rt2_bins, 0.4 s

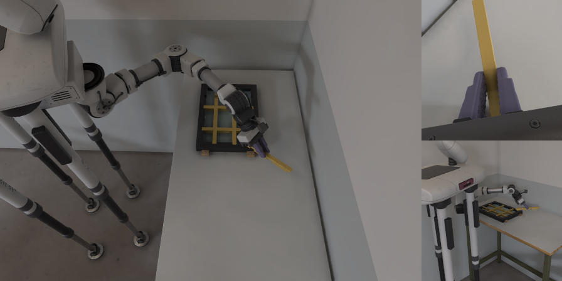R 772 -303 924, 34 -53 -78, -84 -54 0, 15. Base. Camera 438 -761 1789, 15 54 -82, 95 -30 -2

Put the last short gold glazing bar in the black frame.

0 124 201 128 127 127 166 255 128 128 128
